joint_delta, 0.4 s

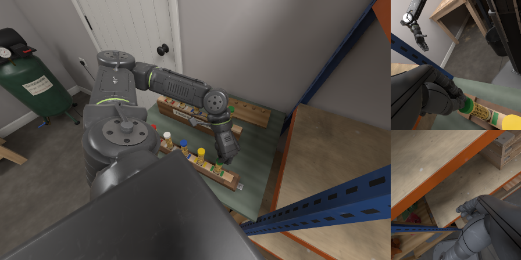R joints 111 126 -132 125 -76 56 -141, 264 -330 105, -14 87 -48, 76 -21 -62, 81, tips 13 -10 103, 18 89 104, 3 90 105, -11 90 102, -24 88 86. L joints 65 79 -80 136 106 -59 -56, 298 187 137, 0 0 -100, 22 98 0, 0, tips 13 -37 104, 20 -41 105, 5 -41 105, -8 -35 47, -18 -35 43. Torso joints 792. Base. Head 53 53. Camera 96 59 594, 36 49 -80, 80 -60 0

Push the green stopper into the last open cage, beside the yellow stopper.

R500500499500499499500500 L529593543529577472493500t500502500i500495501m500494501r500499500l501501501 B500500500
